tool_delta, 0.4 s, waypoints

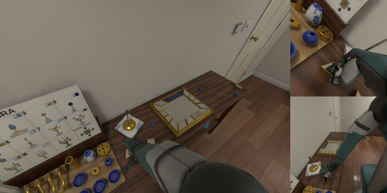R -80 697 248, 3 100 2, -57 0 82, 26, tips 15 17 124, 15 73 125, 7 43 68. Base. Head 57 46. Camera 1514, 0 72 70, 100 0 0

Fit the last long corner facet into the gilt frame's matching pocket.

R502499501496479471485t500511499i502490498m500500496 B500500500 E500500
